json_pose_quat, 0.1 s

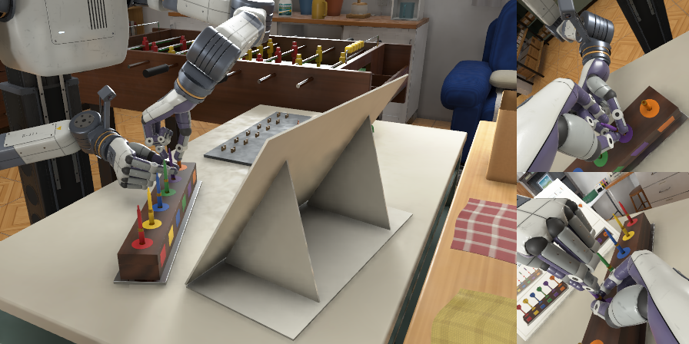R 454 -52 73, 77 58 -27, 60 -80 -1, 0, tips 16 39 124, 17 54 125, 6 45 63, -10 43 56, -22 42 51. L 457 -53 107, 0 1 -100, 92 39 1, 5, tips 15 -33 124, 15 -61 125, 7 -43 75, -10 -40 66, -21 -39 59. Base. Camera 1149 -628 448, -58 71 -40, 77 63 0
{"right": {"position": [0.454, -0.052, 0.073], "rotation": [0.194, -0.757, -0.253, -0.570], "gripper": 0.000, "thumb": [0.016, 0.039, 0.124], "index": [0.017, 0.054, 0.125], "middle": [0.006, 0.045, 0.063], "ring": [-0.010, 0.043, 0.056], "little": [-0.022, 0.042, 0.051]}, "left": {"position": [0.457, -0.053, 0.107], "rotation": [0.000, 0.550, 0.835, 0.004], "gripper": 0.005, "thumb": [0.015, -0.033, 0.124], "index": [0.015, -0.061, 0.125], "middle": [0.007, -0.043, 0.075], "ring": [-0.010, -0.040, 0.066], "little": [-0.021, -0.039, 0.059]}, "base": [0.000, 0.000, 0.000]}

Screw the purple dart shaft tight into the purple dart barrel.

{"right": {"position": [0.452, -0.053, 0.073], "rotation": [0.193, -0.757, -0.253, -0.570], "thumb": [0.016, 0.050, 0.121], "index": [0.018, 0.044, 0.121], "little": [-0.022, 0.042, 0.052]}, "left": {"position": [0.456, -0.053, 0.108], "rotation": [0.003, 0.336, 0.942, 0.002], "thumb": [0.015, -0.032, 0.124], "index": [0.016, -0.061, 0.126], "ring": [-0.010, -0.041, 0.066]}}
